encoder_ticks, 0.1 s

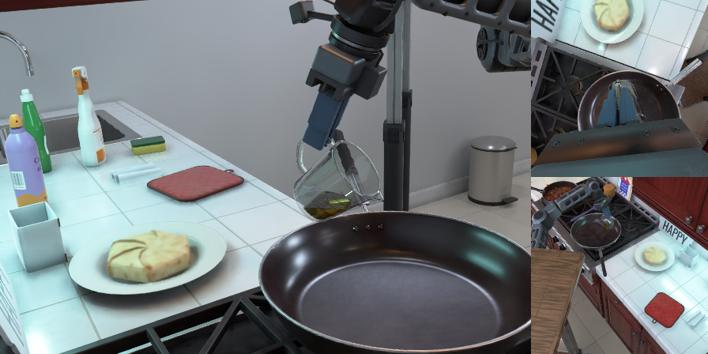R joints -13 98 75 65 70 91 48, 915 -290 268, -10 -39 -92, -97 25 -1, 9. Torso joints 343. Camera 1618 -144 471, -90 -28 -34, -28 96 -6
1905,3168,2907,2788,2849,3081,2597,9,343

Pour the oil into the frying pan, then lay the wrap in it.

1887,3151,2892,2797,2838,3068,2605,0,343
